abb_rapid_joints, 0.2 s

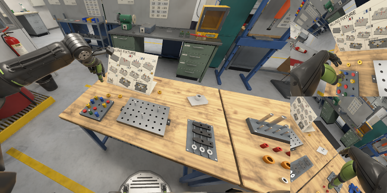R joints 33 110 13 95 111 -96 10, 311 -471 476, 0 0 -100, 100 0 0, 96, tips 15 -12 123, 21 106 124, 4 106 125, -13 107 122, -28 104 102. L joints 96 47 -83 98 63 -84 63, 568 230 247, -1 1 -100, -98 -22 1, 32, tips 15 -23 124, 24 -69 126, 6 -70 125, -10 -40 66, -22 -39 60. Torso joints 464. Base. Head -1 46. Camera 103 -3 573, 69 -1 -72, -2 -100 0
T_ROB_R: MoveAbsJ [32.6,110.2,13.0,95.4,111.0,-95.9,9.7], vmax, fine, tool0;
T_ROB_R: g_MoveTo 96.0;
T_ROB_R: Set_thumb [14.9,-12.0,123.1];
T_ROB_R: Set_index [21.1,105.6,124.2];
T_ROB_R: Set_middle [3.9,106.3,125.3];
T_ROB_R: Set_ring [-12.6,106.7,121.6];
T_ROB_R: Set_little [-28.1,104.4,102.2];
T_ROB_L: MoveAbsJ [96.1,46.5,-83.2,97.7,63.0,-84.4,62.8], vmax, fine, tool0;
T_ROB_L: g_MoveTo 31.9;
T_ROB_L: Set_thumb [15.2,-22.6,124.5];
T_ROB_L: Set_index [24.0,-69.2,125.6];
T_ROB_L: Set_middle [5.8,-69.7,125.4];
T_ROB_L: Set_ring [-9.7,-39.8,66.0];
T_ROB_L: Set_little [-21.5,-38.9,60.1];
Set_torso [463.6];
Set_base [0.0,0.0,0.0];
Set_head [-1.0,46.1];

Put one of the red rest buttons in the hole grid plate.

T_ROB_R: MoveAbsJ [32.1,110.6,13.3,95.0,111.3,-95.8,9.5], vmax, fine, tool0;
T_ROB_L: MoveAbsJ [92.0,47.7,-86.3,98.1,58.3,-80.2,67.1], vmax, fine, tool0;
T_ROB_L: g_MoveTo 27.5;
T_ROB_L: Set_thumb [15.2,-26.7,123.9];
T_ROB_L: Set_index [23.5,-67.4,125.1];
T_ROB_L: Set_middle [6.3,-67.8,124.8];
T_ROB_L: Set_ring [-9.7,-39.9,65.8];
T_ROB_L: Set_little [-21.5,-38.9,59.1];
Set_torso [461.4];
Set_base [-0.1,0.0,0.0];
